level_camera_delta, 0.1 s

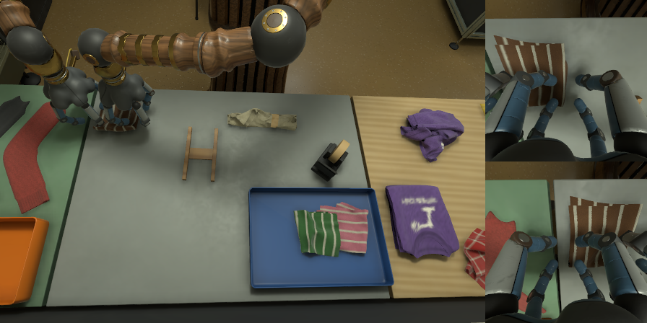R -447 762 468, 1 100 1, 71 0 -70, 58, tips 0 -39 179, 38 0 179, 0 39 179, -39 0 179. L -305 761 470, -1 100 0, 70 0 71, 57, tips 0 39 179, 38 0 179, 0 -39 179, -39 0 179. Base. Camera 800, 6 93 37, 100 -7 0

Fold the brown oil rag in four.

R501510500499501502500t500500500i500500500m500500500r500500500 L500512499500501499499t500500500i501500500m500500500r500500500 B500500500
